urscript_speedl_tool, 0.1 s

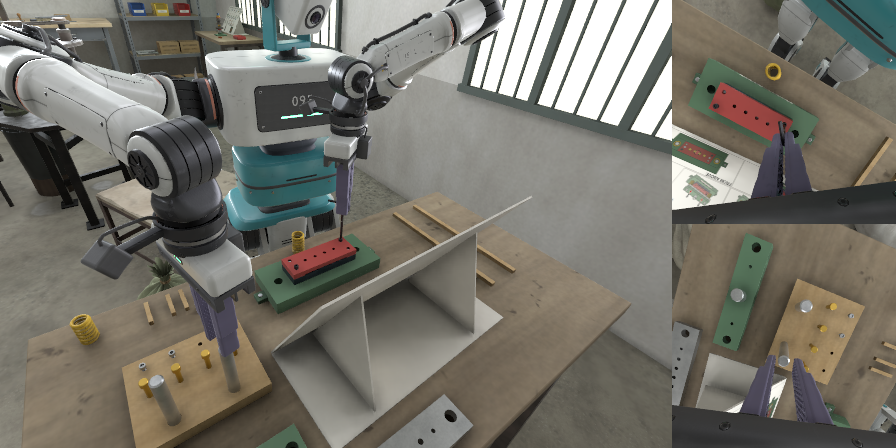R -137 391 285, 0 100 0, -73 0 69, 25. L 31 387 612, 0 100 0, 32 0 95, 4. Base. Camera 539, 2 58 82, 100 -4 0

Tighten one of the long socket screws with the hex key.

speedl(in_tool([0.000, 0.000, 0.000, 0.00, 0.00, 0.00]), a=5) # right
rq_move(206) # right
speedl(in_tool([0.002, -0.006, 0.015, 0.01, -0.02, 1.81]), a=5) # left
rq_move(255) # left
set_base([0.000, 0.000, 0.00])
